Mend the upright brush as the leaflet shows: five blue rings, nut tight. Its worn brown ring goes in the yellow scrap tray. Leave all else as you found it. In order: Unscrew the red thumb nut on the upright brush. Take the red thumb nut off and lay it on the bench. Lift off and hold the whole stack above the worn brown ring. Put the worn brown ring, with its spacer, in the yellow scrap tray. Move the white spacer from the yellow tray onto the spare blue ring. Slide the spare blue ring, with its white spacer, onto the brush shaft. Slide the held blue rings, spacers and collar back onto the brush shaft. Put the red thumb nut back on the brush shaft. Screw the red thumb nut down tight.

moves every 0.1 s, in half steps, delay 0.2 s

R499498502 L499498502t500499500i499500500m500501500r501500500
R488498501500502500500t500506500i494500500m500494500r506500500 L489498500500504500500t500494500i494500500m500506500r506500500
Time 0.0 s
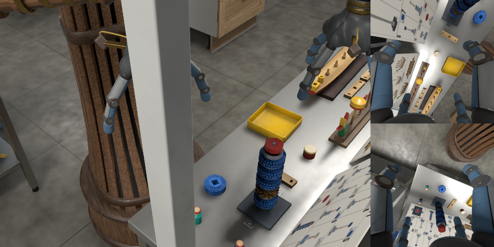C542 R480633407500600500590500543195t500390679i609500679m500609679r391500679e377568425 L586640439500600500410500457195t500610679i610500679m500390679r390500679e530604521

R469498501500506500500t500512500i489500500m500489500r511500500 L474498495500512500500t500489500i489500500m500512500r512500500
R456498500500510500500t500511500i489500500m500489500r511500500 L461496489498516499500t500489500i489500500m500511500r511500500e479500488
R452498500500512500500t500508500i489500500m500489500r511500500 L457494488498518499500t500491500i489500500m500511500r511500500e458498477
R450500499500510500500t500505500i489500500m500489500r511500500 L457496488500518500500t500494500i489500500m500511500r511500500e448496468
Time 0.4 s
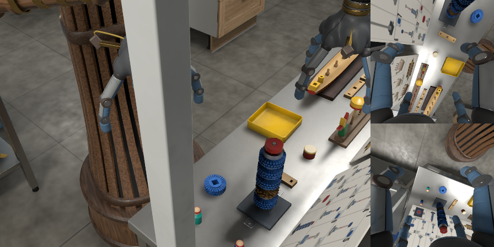C542 R476632407500600500592500540181t500400679i601500679m500601679r399500679e374568426 L582640438500600500407500463181t500601679i601500679m500400679r400500679e529604521

R450500499500510500500t500505500i489500500m500489500r511500500 L457498488503518499500t500495500i489500500m500511500r511500500e452494470
R437498498500514500500t500506500i489500500m500489500r511500500 L448498483501522498500t500494500i489500500m500511500r511500500e451494474
R424498499501518503500t500507500i489500500m500489500r511500500 L438496481500528500500t500493500i489500500m500511500r511500500e445494476
R413498498501520503500t500508500i489500500m500489500r511500500 L430494480500532500500t500492500i489500500m500511500r511500500e446494478
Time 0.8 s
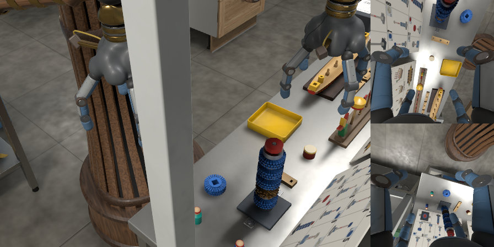C542 R462632406501600500595499530157t500409679i586500679m500586679r414500679e361570431 L571640434500600500402500479156t500591679i585500679m500415679r415500679e516604516

R409498499500520500500t500508500i489500500m500489500r511500500 L425494477500532500500t500492500i489500500m500511500r511500500e450492480
R409498499500520500500t500509500i489500500m500489500r511500500 L424494475500534500500t500491500i488500500m500512500r512500500e455492482
R413500498501520503500t500509500i489500500m500489500r511500500 L426494475501534498500t500491500i488500500m500512500r512500500e461492485
R431500498501516503500t500509500i488500500m500488500r512500500 L427496476500534500500t500491500i488500500m500512500r512500500e464492486
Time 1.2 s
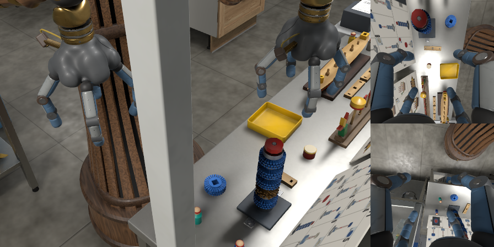C542 R445632405501600500599499517136t500418679i574500679m500574679r426500679e348572438 L557639429500600499400500501135t500582679i574500679m500427679r427500679e506604514

R452498500501512503500t500509500i488500500m500488500r512500500 L429496477502534501500t500491500i488500500m500512500r512500500e468492488
R475498502t500510500i488500500m500488500r512500500 L427496476502532501500t500489500i488500500m500512500r512500500e472492490
R493498501500502500500t500512500i487500500m500487500r513500500 L427496476500532500500t500488500i487500500m500512500r512500500e474492490
R501498503t500512500i494500500m500494500r506500500 L427496478499534502500t500488500i487500500m500513500r513500500
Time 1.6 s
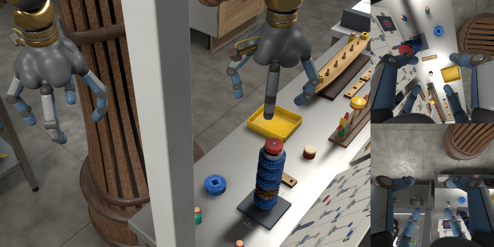C542 R431633405500600500600500505110t500430679i560500679m500560679r440500679e337572447 L540638423501600500404501527109t500570679i559500679m500441679r441500679e498603512

Rt500513500i494500500m500494500r506500500 L427494478499534502500t500487500i487500500m500513500r513500500
Rt500513500 L440494482500526500500t500487500i487500500m500513500r513500500
Rt500505498i489500497m500489497r511500497 L457496488500520500500t500487500i488500500m500512500r512500500
Rt500502500i499500500m500499500r501500500 L478498495499538502500t500487500i494500500m500506500r506500500
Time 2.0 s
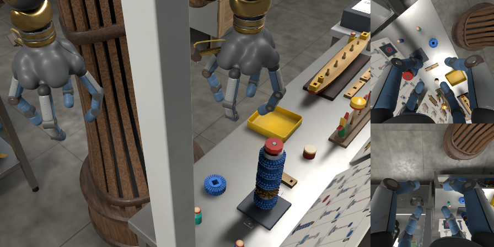C542 R430633404500600500600500505082t500448679i549500679m500549679r451500679e336572447 L522637417501600500415501552073t500551679i541500679m500459679r459500679e492602511

Rt500502500i501500500m500501500r499500500 L494498499499570502500t500487499i496500499m500504499r504500499e504498495
L503500503499586502500t500495498i491500497m500509497r509500497e500498496
L501498503499590502500t500488494i478500490m500522490r522500490e498496495
L500498504500590500500t500499500i499500500m500501500r501500500e499496493
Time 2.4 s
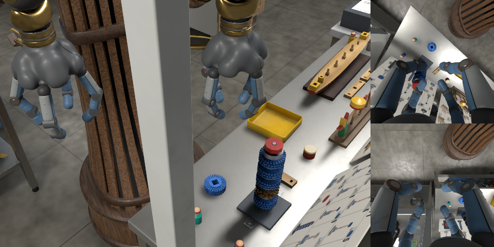C542 R430633404500600500600500505076t500451679i547500679m500547679r453500679e336572447 L519637416500600500441500580052t500537679i534500679m500466679r466500679e492602511

L500498504500590500500t500493498i494500497m500506497r506500497e499496493
L501498503500590500500t500504503i512500505m500488505r488500505e499496493
L501498503500590500500t500502502e499496493
L501500503500590500500e501496494
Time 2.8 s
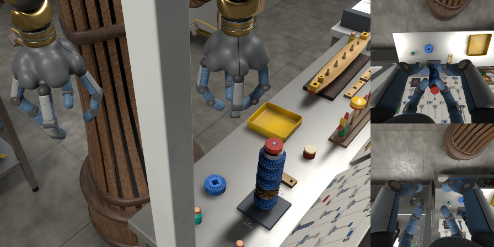C542 R430633404500600500600500505076t500452679i547500679m500547679r453500679e336572447 L519637416500600500506500600035t500531676i524500675m500476675r476500675e492602511

L501500503500590500500e500496496
L503498503500590500500e498496495
L500498504500590500500e498496495
L500498504498590499500e498498495
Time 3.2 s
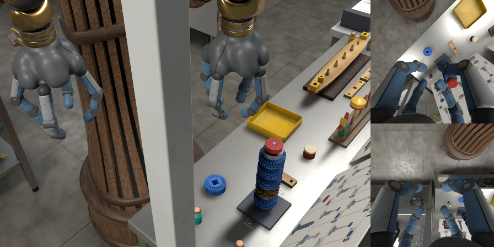C542 R431633404500600500600500505076t500452679i547500679m500547679r453500679e336572447 L519637416499600500569500572047t500534679i533500679m500467679r467500679e492602511

L501498503498590499500e498498495
L501498503500590500500e501496494
L501498503500590500500e501496494
L501500503500586500500e500496496
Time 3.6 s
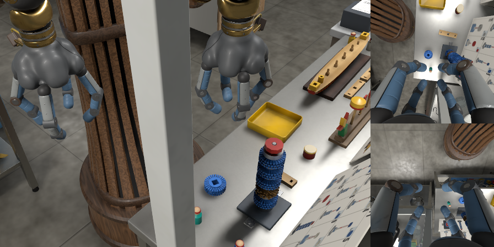C542 R430633404500600500600500505076t500452679i547500679m500547679r453500679e336573447 L519637416500600500599500510048t500534679i533500679m500467679r467500679e492602511

L500498504500554500500
L500498504498518499500
hold
L501498503500500500500
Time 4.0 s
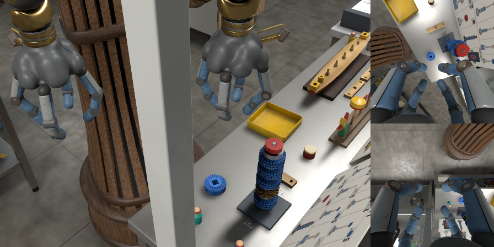C542 R430633404500600500600500505076t500452679i547500679m500547679r453500679e336572447 L519637416500600500592501461048t500534679i533500679m500467679r467500679e492601510

hold
hold
hold
L502498505e492496494
R502496505 L503498508e487496494
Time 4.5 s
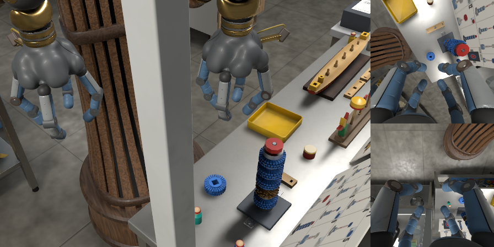C542 R430633404500600500600500505076t500452679i547500679m500547679r453500679e336572447 L519637416500600500592500460048t500534679i533500679m500467679r467500679e492602511

hold
hold
L501498503
hold
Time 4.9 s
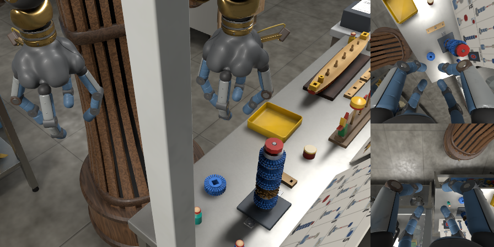C542 R431632405500600500600500505076t500452679i547500679m500547679r453500679e336572447 L519637416500600500592500460048t500534679i533500679m500467679r467500679e491601511

B502501500
B509505500
B519510500
B529514499
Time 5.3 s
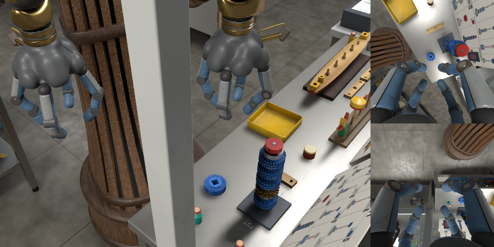C542 R431632404501600500600499505076t500452679i547500679m500547679r453500679e337572446 L520637416500600500592500460048t500534679i533500679m500467679r467500679e492601510

B535517500
B537518500
B535517500
B529514499
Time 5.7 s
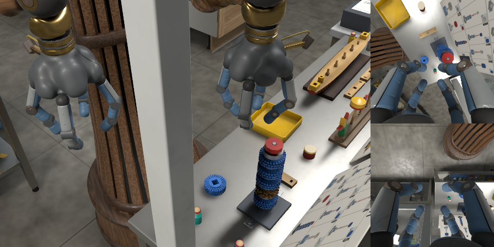C542 R443633395500600500600500505076t500452679i547500679m500547679r453500679e347572439 L532637406500600500592500461048t500534679i533500679m500467679r467500679e501601502

B520510500
B510505500
hold
hold
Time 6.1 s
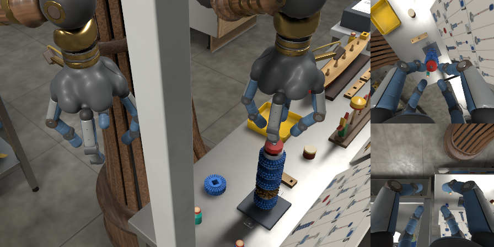C542 R453633387500600500600500505076t500452679i547500679m500547679r453500679e357572431 L542637398500600500592501460048t500534679i533500679m500467679r467500679e512602494

hold
hold
hold
hold
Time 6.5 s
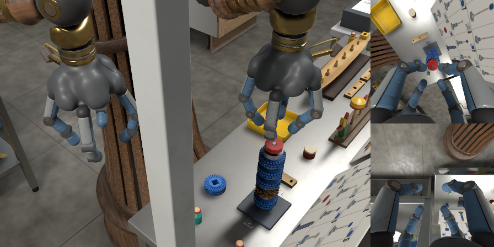C542 R452632388501600500600499505076t500452679i547500679m500547679r453500679e357572430 L540636399500600500592500460048t500534679i533500679m500467679r467500679e512601493

hold
hold
L499506506498512499500
L500518504498524499500
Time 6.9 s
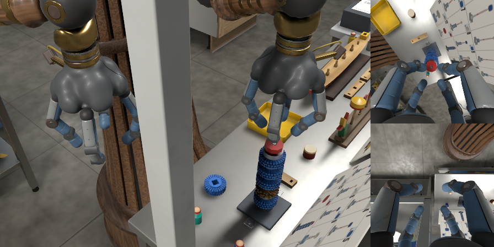C542 R453632387500600500600500505076t500452679i547500679m500547679r453500679e358572430 L541637398500600500592500460048t500534679i533500679m500467679r467500679e513601493

L503524503500530500500
L501524503500534500500
L500524504500532500500
L501526507500528500500
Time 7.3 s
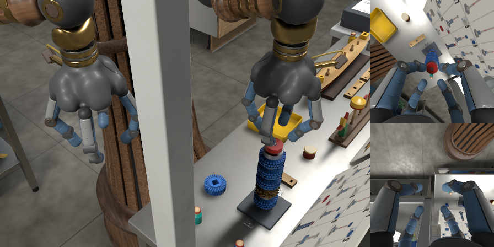C542 R452632387500600500600500505076t500452679i547500679m500547679r453500679e358572430 L541641399500600500583500444048t500534679i533500679m500467679r467500679e514603495

L500528504499518502500
L498528504497506501500
L501522503
L500518504
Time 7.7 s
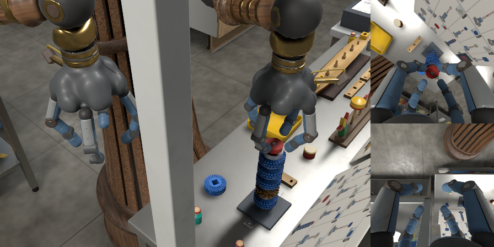C542 R452632387500600500600500505076t500452679i547500679m500547679r453500679e358572430 L541648399500600500572500430048t500534679i533500679m500467679r467500679e516604497

L501510503500500500500
hold
hold
hold
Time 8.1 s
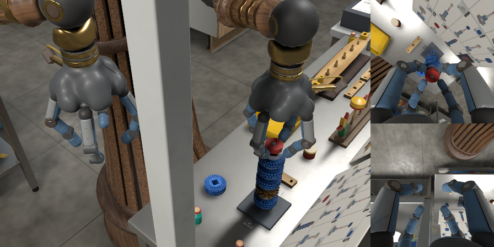C542 R452632387500600500600500505076t500452679i547500679m500547679r453500679e358572430 L541651399500600500572500430048t500534679i533500679m500467679r467500679e517605498

L500498504500498500500t500495500i495500500m500505500r505500500
L500498504500496500500t500489500i490500500m500510500r510500500
L501498503498494499500t500496499i494500498m500506498r506500498
Lt500487493i480500490m500520490r520500490
L501500503500496500500t500477486i466500478m500534478r534500478
